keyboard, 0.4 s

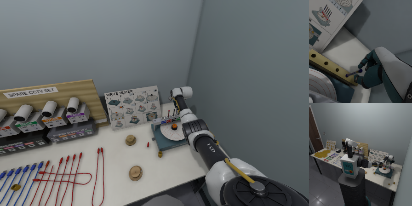R 182 599 696, 12 99 -4, -28 7 96, 9, tips 15 30 124, 15 64 125, 6 43 74, -10 40 66, -21 39 60. Base. Camera 736, 0 62 78, 100 0 0

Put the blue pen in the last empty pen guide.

> f1 x6 thumb 0 5 0 index 1 -5 0
